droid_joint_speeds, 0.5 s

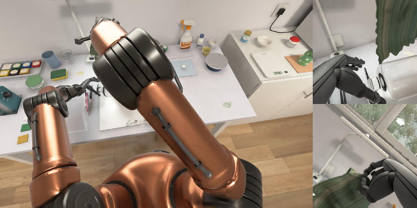R joints -56 61 -44 79 75 -6 -36, 660 125 1149, 44 22 -87, 90 -5 44, 0, tips 16 35 89, 17 46 91, 5 38 53, -8 36 47. L joints 19 84 -24 49 -87 -53 98, 648 237 818, 7 -67 -74, -99 5 -15, 81, tips 13 11 103, 18 -89 104, 3 -90 105, -11 -90 102. Torso joints 185. Camera 47 -11 1559, 50 -8 -86, -16 -99 0

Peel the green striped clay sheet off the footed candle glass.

[-0.24, 0.25, -0.59, -0.05, 0.28, 0.40, 0.14, 1.00, 0.000, 0.000, 0.000, 0.000, 0.000, 0.000, 0.000, 0.000, 0.000, 0.000, 0.000, 0.000, 0.00, 0.00, 0.00, 0.00, 0.00, 0.00, 0.00, 0.00, 0.000, 0.000, 0.000, 0.000, 0.000, 0.000, 0.000, 0.000, 0.000, 0.000, 0.000, 0.000, 0.001]
